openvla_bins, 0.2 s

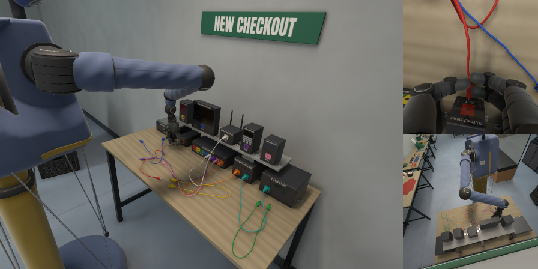R -188 71 1515, 8 91 42, -72 -24 65, 0, tips 0 -14 159, 15 6 160, -15 11 160. Base. Camera 787, 6 -89 -45

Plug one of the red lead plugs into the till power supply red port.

133 120 133 133 130 121 0 128 128 128 128 128 128 128 128 128 128 128 128
